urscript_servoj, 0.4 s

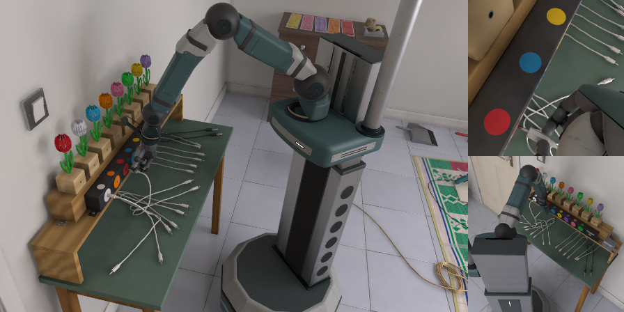R joints 23 52 100 18 124, 583 -202 162, 63 28 -73, -56 -48 -67, 1, tips 18 34 106, 19 56 108, 7 45 63. Torso joints 730. Base. Camera 877 855 1040, -44 -68 -59, -86 50 7
servoj([0.4035, 0.9053, 1.7496, 0.3102, 2.1572])
rq_move(252)
set_thumb([0.018, 0.034, 0.106])
set_index([0.019, 0.056, 0.108])
set_middle([0.007, 0.045, 0.063])
set_torso([0.730])
set_base([0.000, 0.000, 0.0000])

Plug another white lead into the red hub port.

servoj([0.4070, 0.9123, 1.7282, 0.3257, 2.1624])
rq_move(255)
set_thumb([0.019, 0.039, 0.104])
set_index([0.020, 0.051, 0.105])
set_base([0.000, 0.000, -0.0001])
